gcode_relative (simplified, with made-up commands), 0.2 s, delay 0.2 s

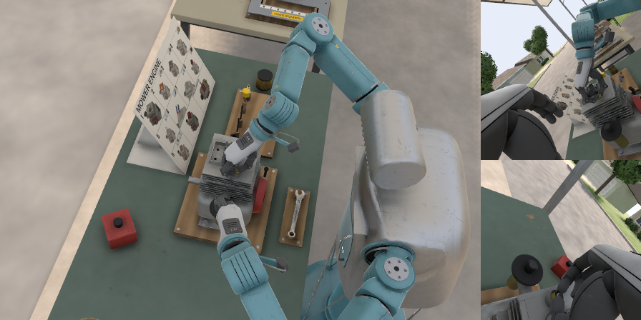R 485 -28 1001, 4 2 -100, 82 57 4, 2, tips 18 34 106, 19 57 108, 7 44 70. L 479 211 1128, 13 -32 -94, -35 87 -34, 82, tips 15 2 125, 21 -96 126, 4 -96 125. Base. Camera 459 779 2169, 1 -59 -81, -99 -14 9

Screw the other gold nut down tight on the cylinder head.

T1 G91 G1 X0.0 Y-0.2 Z-0.5 A0.1 B0.0 C-5.8 S0.0
T1 M100 (middle) 0.0 0.0 -1.5
